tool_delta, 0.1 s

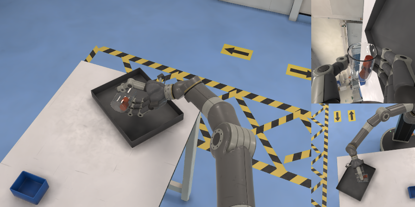R -130 1088 979, -93 33 16, 32 94 -9, 62, tips 0 -46 176, 30 37 178, 0 39 178, -30 39 178. Camera 1196, -1 75 66, 100 1 0

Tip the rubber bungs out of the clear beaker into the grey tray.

R500504501499500518485t500515497i500492499m500491499r500491499
